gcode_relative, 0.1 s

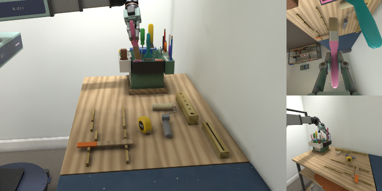R 716 -96 304, 0 -77 -64, 98 -13 15, 15. Base. Camera 644 -1293 560, 8 91 -41, 100 -9 0

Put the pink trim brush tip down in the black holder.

G91 G1 X4.5 Y14.0 Z0.5 A-2.2 B2.1 C2.1 S0.0
